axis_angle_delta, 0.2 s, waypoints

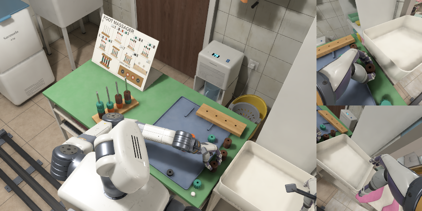R 355 -518 272, 0 0 -100, 100 0 0, 96, tips 15 -12 123, 21 106 124, 4 106 125, -13 107 122, -28 104 102. L 462 -193 53, -19 -46 -87, -93 37 0, 28, tips 15 -25 124, 24 -67 125, 6 -70 125, -10 -40 63, -21 -40 57. Base. Camera -203 -269 1186, 57 31 -76, 48 -88 0

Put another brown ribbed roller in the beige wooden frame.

right position: 0.0 0.0 0.0
left position: 0.2 1.9 3.5; gripper: 1.4; thumb: 0.1 -1.3 -0.3; index: -0.1 0.7 -0.2; middle: 0.0 0.7 -0.2; ring: 0.0 0.0 -0.3; little: 0.1 0.0 -0.2
base: 0.0 0.0 0.0
